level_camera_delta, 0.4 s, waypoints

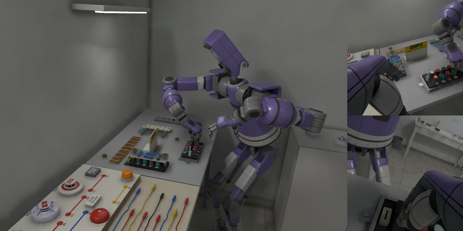R 167 714 1544, 12 97 19, 91 -3 -42, 2, tips 15 34 124, 16 57 125, 7 45 62, -11 43 55. L 258 520 1204, 11 91 41, 97 0 -25, 96, tips 15 12 123, 21 -106 124, 4 -106 125, -13 -107 122. Base. Camera 1582, 2 35 94, 100 -5 0

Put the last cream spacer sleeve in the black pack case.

R500500500500500500502t500498500i500502500m500500500r500500500 L500500500 B500500500
